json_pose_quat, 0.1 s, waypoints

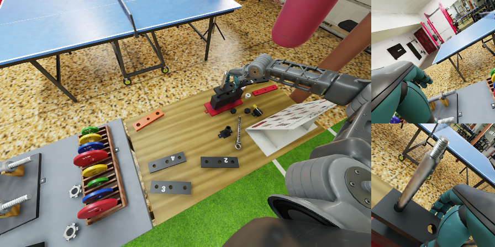R 435 -645 180, -3 -1 -100, 94 -35 -2, 50, tips 15 14 125, 24 78 125, 7 79 126, -10 43 55. L 498 342 366, 39 -1 -92, -92 0 -39, 96, tips 15 12 123, 21 -106 124, 4 -106 125, -13 -107 122. Base. Head -45 60. Camera 207 -47 758, 35 -35 -87, -71 -71 0
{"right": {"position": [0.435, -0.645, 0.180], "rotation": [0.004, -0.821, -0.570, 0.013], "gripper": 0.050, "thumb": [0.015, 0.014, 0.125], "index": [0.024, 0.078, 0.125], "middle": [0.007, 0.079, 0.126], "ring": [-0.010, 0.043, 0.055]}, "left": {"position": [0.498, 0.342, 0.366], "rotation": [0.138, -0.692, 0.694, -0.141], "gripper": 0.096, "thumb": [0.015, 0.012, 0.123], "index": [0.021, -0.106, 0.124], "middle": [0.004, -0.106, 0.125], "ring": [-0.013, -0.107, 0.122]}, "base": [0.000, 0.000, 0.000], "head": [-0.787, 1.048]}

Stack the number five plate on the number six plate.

{"right": {"position": [0.435, -0.646, 0.133], "rotation": [0.001, -0.821, -0.571, 0.007], "gripper": 0.035, "thumb": [0.019, 0.059, 0.110], "index": [0.022, 0.055, 0.120], "middle": [0.006, 0.057, 0.118], "ring": [-0.010, 0.043, 0.056]}, "left": {"position": [0.499, 0.341, 0.367], "rotation": [0.136, -0.695, 0.692, -0.141]}, "head": [-0.804, 1.051]}
